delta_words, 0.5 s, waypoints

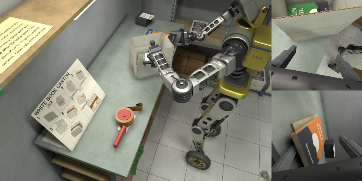R 296 1015 1454, -90 28 33, -27 -96 9, 110. L 110 883 991, 5 87 50, 99 0 -11, 101. Base. Camera 1082, 0 75 66, 100 0 0

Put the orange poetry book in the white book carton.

R left 19 up 5 away 8 tipaway 0 close 40 L down 1 B500500500
